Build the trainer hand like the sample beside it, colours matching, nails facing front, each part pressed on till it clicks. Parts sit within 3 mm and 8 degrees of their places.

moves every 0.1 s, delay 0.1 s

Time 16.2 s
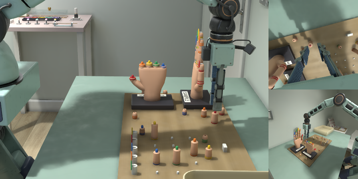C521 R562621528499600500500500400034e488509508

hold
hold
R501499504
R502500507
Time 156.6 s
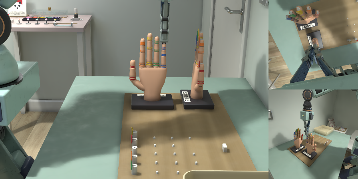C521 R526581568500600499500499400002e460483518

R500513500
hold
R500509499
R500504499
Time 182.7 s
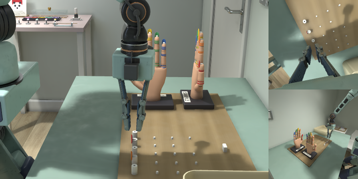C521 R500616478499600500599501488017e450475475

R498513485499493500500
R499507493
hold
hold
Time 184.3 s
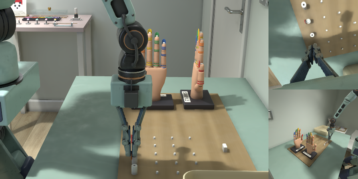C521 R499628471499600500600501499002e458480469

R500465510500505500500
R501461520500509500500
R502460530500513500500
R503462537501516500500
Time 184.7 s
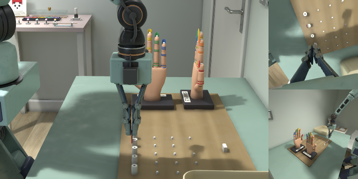C521 R499613475500600499600500491002e447473475

R503465539501518501500
R504469540501519501500
R505471541500519500500
R504473540500518500500
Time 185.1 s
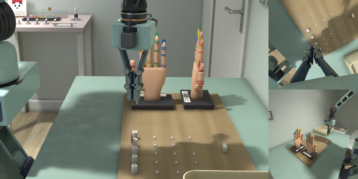C521 R501598492499600500594500465002e437468485

R503473541501518500500
R503475540501518500500
R503477539501518500500
R504478540501518501500
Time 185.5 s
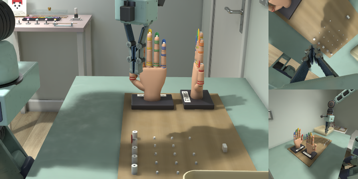C521 R503586509500600499581500441002e433467491

R504479540501519501500
R503480540500519500500
R503481540500518500500
R503481540501518500500
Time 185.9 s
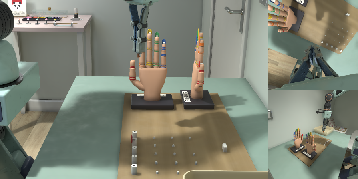C521 R504577524499600499564500423002e434467494

R504482539501518500500
R504483539500518500500
R504485540500519500500
R503486540501519500500
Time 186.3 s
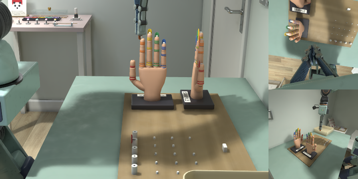C521 R506569542499600499541500409002e439469498

R503487539501518499500
R503491535500516499500
R503495531500514500500
R502501523501510500500
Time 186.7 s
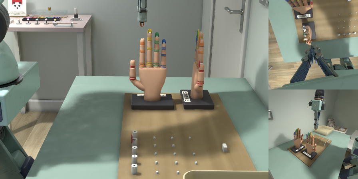C521 R508563561500600499511499401002e446472504

R501505515501507500500
R500505506
R500502502
hold
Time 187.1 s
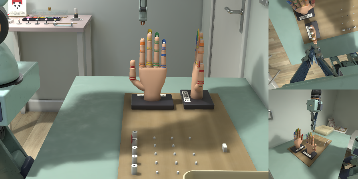C521 R508564568499600499500499400002e449474507

hold
R500509499
R500519499
R500521500
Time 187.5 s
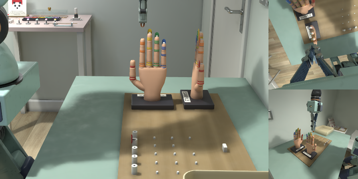C521 R508567568499600499500499400002e449474507

R500517500
R500513500
R501510500
R500507500
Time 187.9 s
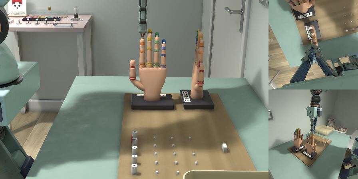C521 R508574568499600499500499400002e451475508

R500505500
R500504500
R500504500
hold
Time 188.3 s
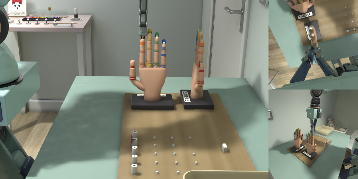C521 R509576568499600499500499400002e452475508

hold
hold
R500503500
R500507500
R500510500
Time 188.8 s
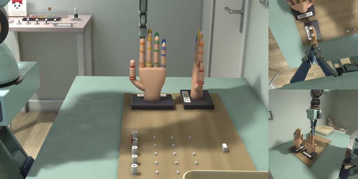C521 R508577568499600499500499400002e452476508

R500514500
hold
hold
R500508500
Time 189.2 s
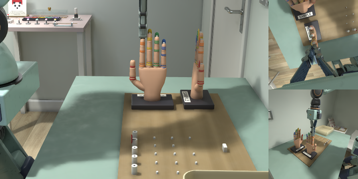C521 R508577568500600499500499400002e453476509

R500504499
R500501499
R500498500
R500498500
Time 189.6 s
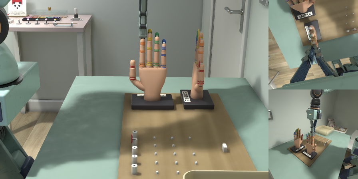C521 R508577568499600499500499400002e452476509

hold
R500498500
hold
hold
R500499501
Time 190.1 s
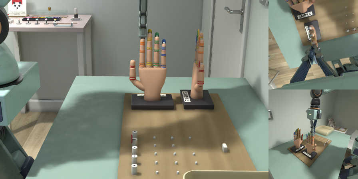C521 R508577568499600499500499400002e452476509

R500499501500500500510
R500500500500500500508
hold
hold
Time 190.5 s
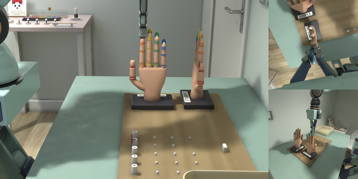C521 R508577568499600499500499400002e453476509

hold
hold
R500499500
R500493500
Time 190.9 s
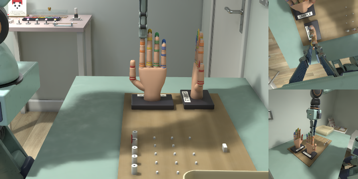C521 R508577568499600499500499400014e452476509

R500485500
R499479499
R499477497500499500503
R499483492500495500500
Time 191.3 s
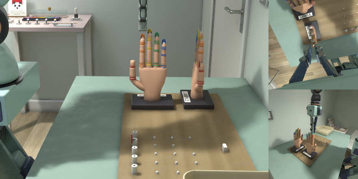C521 R508570568499600499500499400014e451475508

R499495485500491501500
R498505478500487501500
R498511473500485500500
R497514471500483500500
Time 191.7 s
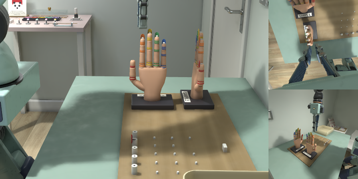C521 R508569560499600500516500401017e447472504

R497517471500482500500
R497519471500482500500
R496520471500483500500
R497520471499483500500
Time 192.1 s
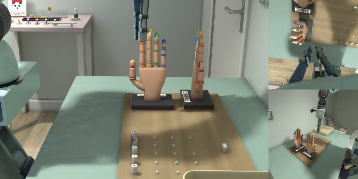C521 R506576548499600500541500409017e443470499

R497521470499482500500
R497522470500482500500e499499488
R497522471500483500500
R497523470500483500500
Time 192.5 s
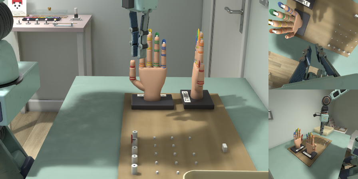C521 R504586535499600500564501423017e442469495

R497523471500483500500
R497523471500482500500
R497524471500482499500
R497524470499483499500
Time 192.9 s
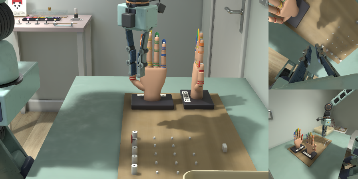C521 R503596522499600500582501443017e443470491

R496523470499483500500
R496524471500482500500
R497525471500482500500
R497526471500483500500
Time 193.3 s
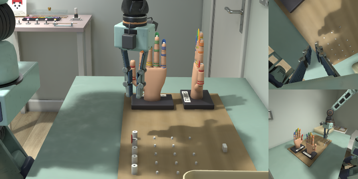C521 R501607509499600500594501467017e447471486

R497526471500483500500
R497524474499485499500
R497521477499487499500
R499516484500490500500
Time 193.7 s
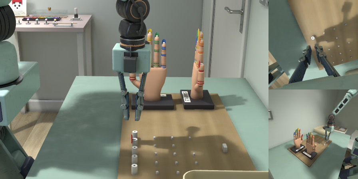C521 R500618497499600500600501490017e453475479

R499512489500494500500
R500506494499497500500
hold
hold
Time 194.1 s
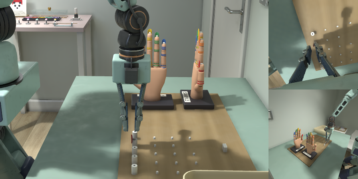C521 R499622493499600500600501499017e456478475

hold
R500509500
R500518500
R500517500
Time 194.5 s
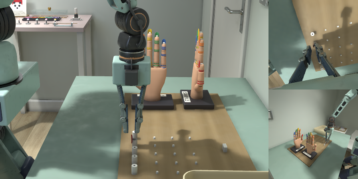C521 R499625493499600500600501499017e457478476

R500510500500500499483
R499505500
R500502500500500500500
hold
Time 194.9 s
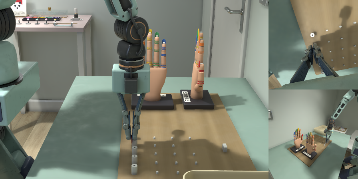C521 R499629493500600500600500499003e462481476

hold
R500493500
R500485501
R499475505500503500500
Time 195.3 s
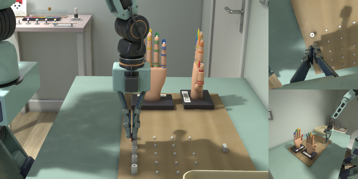C521 R499626493499600500600501499002e461480476

R499468511500507500500
R500467520500511500500
R501470527500516501500
R500475530500518501500
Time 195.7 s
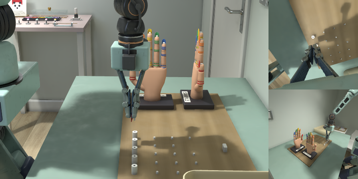C521 R499615498500600499599500489002e451474479

R500478530501518500500
R500481530501517500500
R501482530500517500500
R501483531500518500500
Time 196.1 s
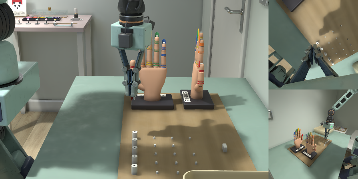C521 R499604512500600499592500460002e445471487

R500484530501518500500
R500485529501518500500
R500486530501518501500
R500487530500518501500
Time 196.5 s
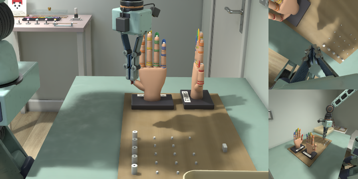C521 R500597525500600499577500436002e442469492

R500487530500518500500
R500487530500518500500
R500488530501517500500
R500489530501517500500
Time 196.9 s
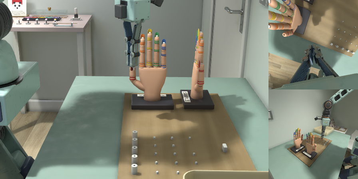C521 R500591539499600499557500418002e442470496

R500489530500518500500
R501489530500518500500
R501490529500518500500
R500490529501518500500
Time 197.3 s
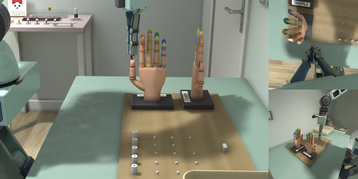C521 R500586552499600499533499406002e445471501

R500490530501517500500
R500492527500516500500
R500495523500514500500
R500497517500510499500
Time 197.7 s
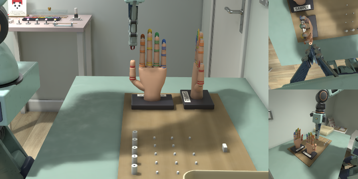C521 R500582563499600499511499401002e447473506

R500499511500507499500
R500500505501503500500
R500500502
hold
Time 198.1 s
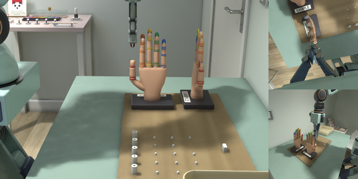C521 R500582568499600499500499400002e448474509

hold
R500510500
R500520500
R501522500e511506502
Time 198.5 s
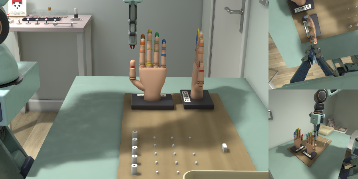C521 R500585568499600499500499400002e449474509

R500517499e509505501
R500512500e506503501
R500509500
R500507500
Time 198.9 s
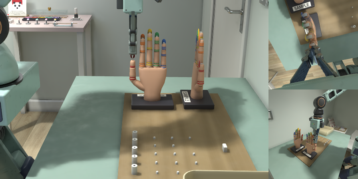C521 R500591568499600500500500400002e453476510

R500505500
R500504500
R500504500
hold
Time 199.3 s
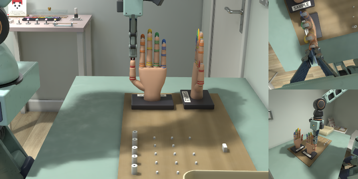C521 R501594568499600500500500400002e454477510

hold
hold
R500504500
R500508500
R500510500
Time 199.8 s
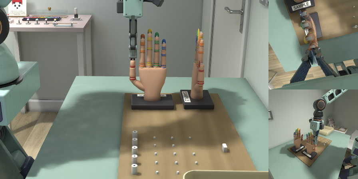C521 R500595568499600500500500400002e454477511

R500513500
R500513500
hold
R500509499
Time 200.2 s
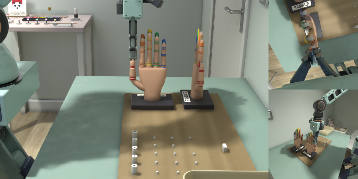C521 R500595568500600500500500400002e455478511

R500504499
R500501499
R500498499
hold
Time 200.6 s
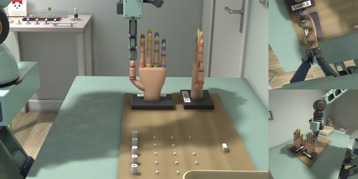C521 R500595568499600499500499400002e455477511

R500498500
hold
hold
R500499501
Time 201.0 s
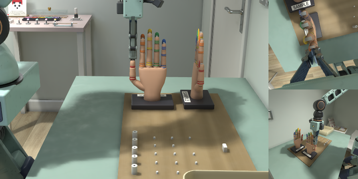C521 R500595568499600499500499400002e454477511

R500500501500501500510
R500500500500501500508
R500500500500500500500
hold
R500499500
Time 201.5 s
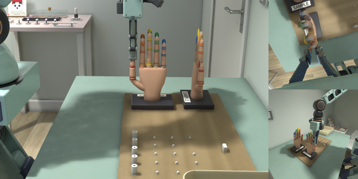C521 R500595568499600499500499400014e454477511

R500493500
R500486500
R500477503
R500469509500500500530
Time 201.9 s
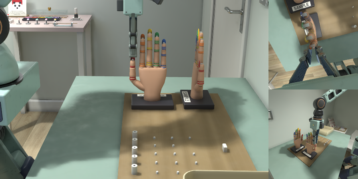C521 R501593568499600499500499400014e453476510

R502466520
R506469531
R513477539
R518485540
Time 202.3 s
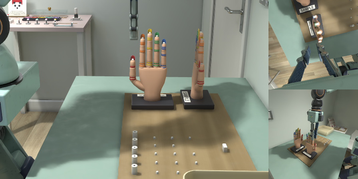C521 R502578576500600500500500400033e452476512

R522493535
R523498529
R519503519
R513504511
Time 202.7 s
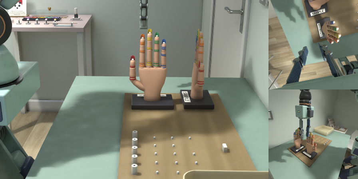C521 R511573592499600499500499400044e461485523

R507503505
hold
hold
hold
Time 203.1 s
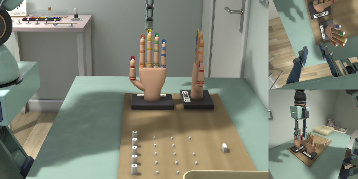C521 R514575595499600499500499400044e464489526

hold
hold
hold
hold
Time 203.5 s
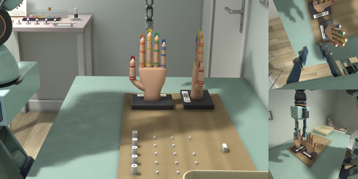C521 R514575595499600499500499400044e463488525

hold
hold
hold
hold
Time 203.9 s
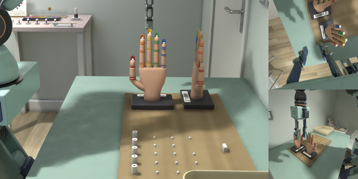C521 R514575595499600499500499400044e463488525

done
